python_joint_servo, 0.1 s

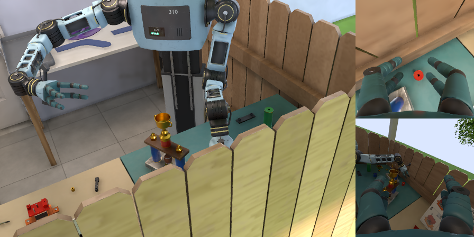R joints 66 65 -74 76 -10 70 153, 541 -227 389, 16 98 -7, 93 -13 35, 112, tips 19 -66 131, 19 66 131, -19 66 131, -19 -66 131. L joints 16 -10 10 95 -18 -69 89, 602 291 149, 61 21 -76, 20 -97 -10, 50, tips 18 33 131, 19 -33 131, -19 -33 131, -19 32 131. Torso joints 791. Base. Camera 1397 372 1035, -75 -21 -62, -21 97 -8
right.servo_j([1.159, 1.131, -1.291, 1.334, -0.171, 1.216, 2.666])
right.gripper.move(0.112)
right.move_thumb(0.019, -0.066, 0.131)
right.move_index(0.019, 0.066, 0.131)
right.move_middle(-0.019, 0.066, 0.131)
right.move_ring(-0.019, -0.066, 0.131)
left.servo_j([0.282, -0.169, 0.174, 1.652, -0.310, -1.201, 1.546])
left.gripper.move(0.050)
left.move_thumb(0.018, 0.033, 0.131)
left.move_index(0.019, -0.033, 0.131)
left.move_middle(-0.019, -0.033, 0.131)
left.move_ring(-0.019, 0.032, 0.131)
torso.move(0.791)
base.move(0.000, 0.000, 0.000)

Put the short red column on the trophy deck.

right.servo_j([1.160, 1.131, -1.291, 1.334, -0.171, 1.217, 2.667])
left.servo_j([0.302, -0.181, 0.145, 1.466, -0.499, -1.096, 2.005])
left.move_ring(-0.019, 0.033, 0.131)
